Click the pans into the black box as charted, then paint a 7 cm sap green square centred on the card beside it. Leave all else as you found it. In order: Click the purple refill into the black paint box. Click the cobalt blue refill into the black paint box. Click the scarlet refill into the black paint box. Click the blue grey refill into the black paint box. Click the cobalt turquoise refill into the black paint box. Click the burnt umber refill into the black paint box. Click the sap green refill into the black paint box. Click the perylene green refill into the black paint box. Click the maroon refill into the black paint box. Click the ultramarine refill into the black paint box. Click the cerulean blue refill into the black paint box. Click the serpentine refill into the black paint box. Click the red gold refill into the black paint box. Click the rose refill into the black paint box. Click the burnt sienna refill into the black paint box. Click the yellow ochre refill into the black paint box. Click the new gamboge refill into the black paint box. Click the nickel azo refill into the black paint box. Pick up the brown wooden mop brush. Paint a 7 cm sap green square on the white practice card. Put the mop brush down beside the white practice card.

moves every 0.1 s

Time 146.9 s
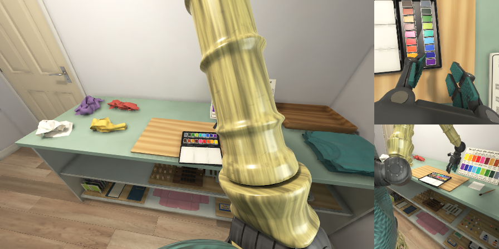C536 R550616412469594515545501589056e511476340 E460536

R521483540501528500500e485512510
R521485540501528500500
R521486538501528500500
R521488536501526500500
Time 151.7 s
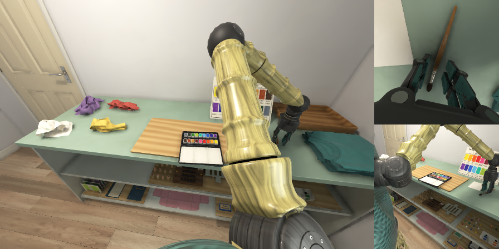C536 R634635397500600500590500456036e533513379 E460536

hold
R499505499500500500492
R499510499
R500510499
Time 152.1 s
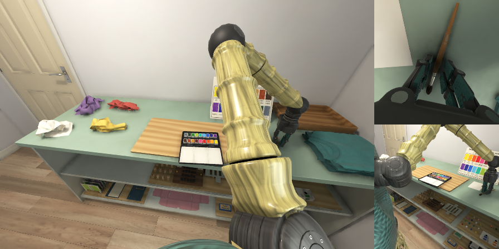C536 R634638397500600500590500456028e534514380 E460536

R500507500
hold
R499501499500500500490
R499501499500500500472
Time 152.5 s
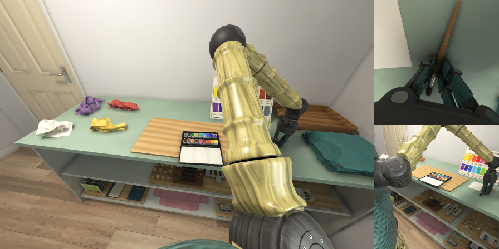C536 R634639397500600500590500456013e535515380 E460536

hold
hold
hold
hold
Re503496498
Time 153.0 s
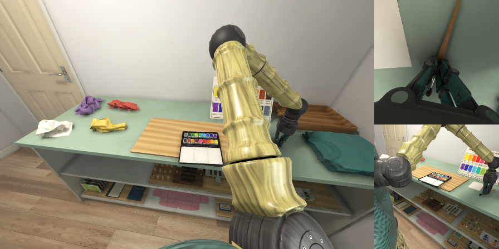C536 R634639397500600500590500456010e535515380 E460536

Re510487493
Re516481489
Re518480488
Re518481488
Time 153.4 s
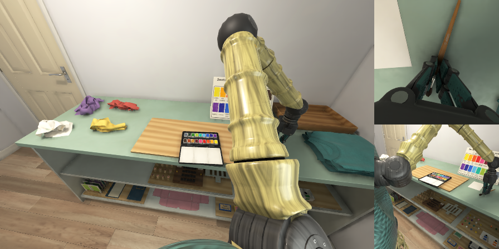C536 R634639397500600500590500456010e540508376 E460536

R500500500e518481487
Re518482487
Re518484487
Re518485487
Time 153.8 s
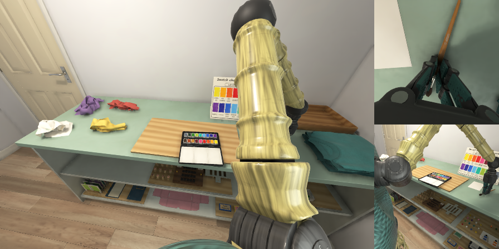C536 R634639397500600499590500456010e548500371 E460536

Re518486487
R500497500e516486487
R500483500e502485488
R499468500
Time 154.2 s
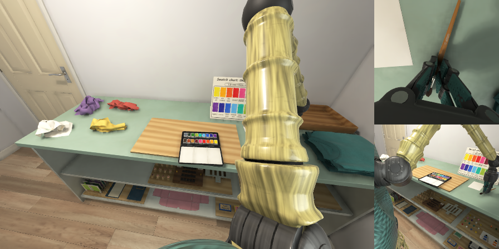C536 R634637397500600500590500456010e553494365 E460536

R497465498501500499500
R494468497502501499500
R484462494504504498500
R473457492508506496500
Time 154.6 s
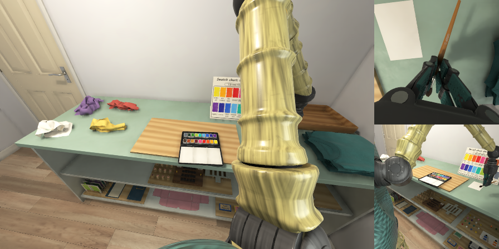C536 R630621396501600503589500454010e543486357 E460536

R461463490512509493500
R451474489514511491500
R446483492515512489500
R444489497515512488500
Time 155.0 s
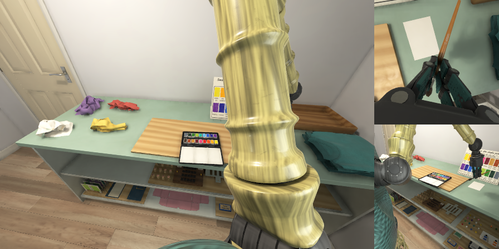C536 R608608392520595525579500439010e522473339 E460536

R445492500515513488500
R444491502515513488500
R443490505513512487500
R444492509512512486500e468495466
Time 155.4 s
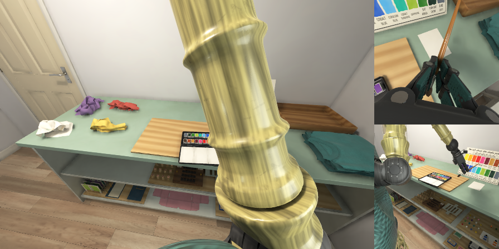C536 R584605394544581538566500425010e500468321 E460536

R444494514511511486500e475498474
R447493515511511487500e463510484
R446494521510511486500e455520494
R446496524509511485500e455525501
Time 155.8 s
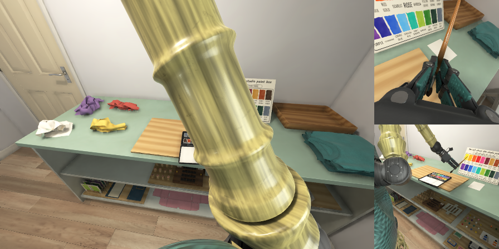C536 R560602402567562540552500414010e485472313 E460536

R449497526508511486500
R451498528507510486500
R452504530506510486500
R456510531506509487500e476536530
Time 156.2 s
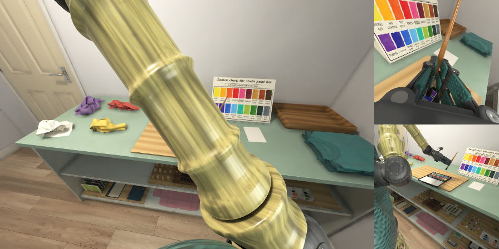C536 R539602414584542533537499407010e468485318 E460536

R469515524504506490500e487529529
R484515515503503494500e489524521
R494508507
R498502502
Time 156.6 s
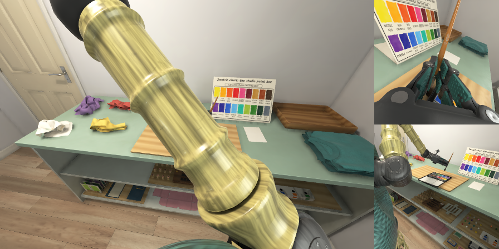C536 R532607419589534531533500406010e463495326 E460536

R501500500500500500500
hold
hold
R500499499
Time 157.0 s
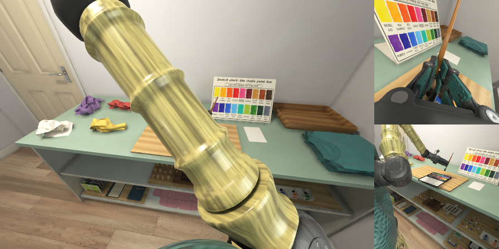C536 R532607419589534531533500405010e463495327 E460536

hold
R500498499
R500498499
R500498499
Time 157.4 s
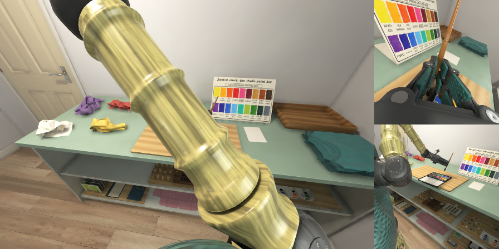C536 R532607419589534531533500405010e463494326 E460536

hold
hold
R498500499
R492502495
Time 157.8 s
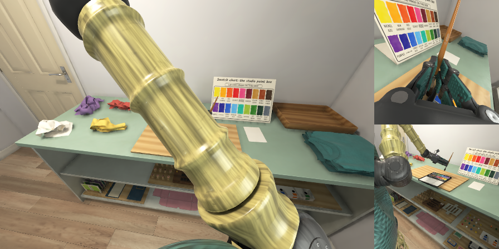C536 R531607419589534531533500405010e463494326 E460536

R484504491
R473510486e496500496
R466515482e500499500
R472515485e498503500
